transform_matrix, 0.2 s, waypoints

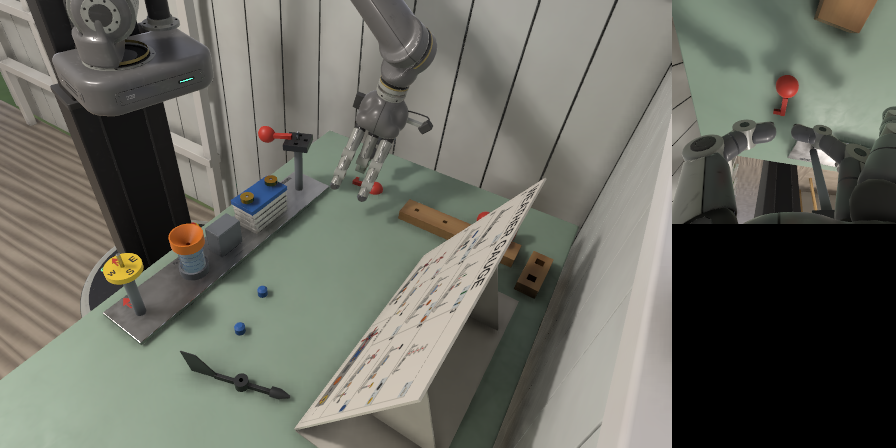R 510 321 69, -18 -10 -98, 46 -89 0, 18, tips 0 -22 158, 30 124 157, 0 19 160, -30 124 157. Base. Camera 1083 -321 665, -53 51 -68, 67 74 4
matrix: 0.868 0.462 -0.181 0.510 0.452 -0.887 -0.097 0.321 -0.205 0.002 -0.979 0.069; gripper: 0.018; thumb: 0.000 -0.022 0.158; index: 0.030 0.124 0.157; middle: 0.000 0.019 0.160; ring: -0.030 0.124 0.157
base: 0.000 0.000 0.000

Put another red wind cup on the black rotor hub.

matrix: 0.904 0.382 -0.194 0.510 0.373 -0.924 -0.083 0.320 -0.211 0.002 -0.977 0.050; index: 0.030 0.125 0.157; ring: -0.030 0.124 0.158
